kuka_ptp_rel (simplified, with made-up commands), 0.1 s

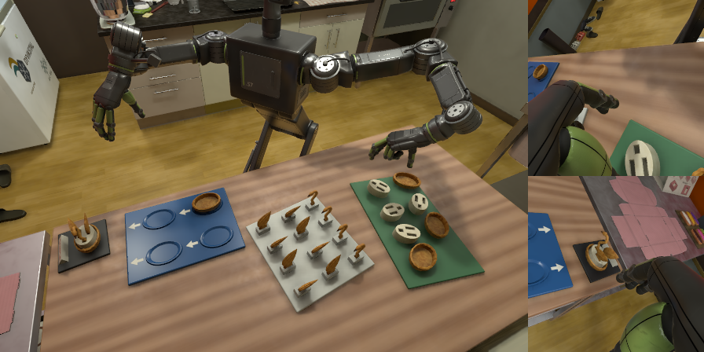R joints 89 38 -56 96 -118 100 -133, 548 -182 251, 0 0 -100, 100 0 0, 96, tips 15 -12 123, 21 106 124, 4 106 125, -13 107 122, -28 104 102. L joints 62 121 -69 98 140 -93 -105, 183 515 134, 1 -1 -100, -11 99 -1, 96, tips 15 10 124, 24 -101 126, 7 -103 125, -10 -40 66, -21 -39 60. Torso joints 370. Base. Camera 930 448 728, -61 -31 -73, -47 88 2

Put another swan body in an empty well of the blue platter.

L: PTP_REL {A1 0.49, A2 0.70, A3 -2.20, A4 -4.35, A5 -0.29, A6 -1.72, A7 -3.45}
